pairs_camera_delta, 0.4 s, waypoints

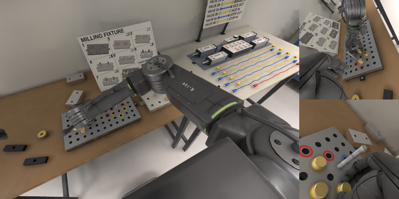R -290 106 605, 0 61 79, -57 -65 50, 13, tips 13 26 104, 20 52 105, 5 52 105, -9 36 47, -18 35 43. L -470 141 360, -1 61 79, -62 62 -48, 81, tips 13 10 103, 18 -89 104, 3 -90 105, -11 -90 102, -24 -88 86. Base. Camera 582, 0 -61 -79

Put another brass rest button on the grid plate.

R: position x=-1 y=-8 z=-11 grip=+6 thumb thumb_x=+0 thumb_y=-4 thumb_z=+0 index index_x=+0 index_y=+3 index_z=+1 middle middle_x=+0 middle_y=+2 middle_z=+0 ring ring_x=+0 ring_y=+0 ring_z=+0 little little_x=+1 little_y=-1 little_z=+1 | L: position x=+0 y=+0 z=+0 rotation rx=+0.0 ry=+0.0 rz=+0.0 | base forward=+0 left=+0 turn_left=+0.0
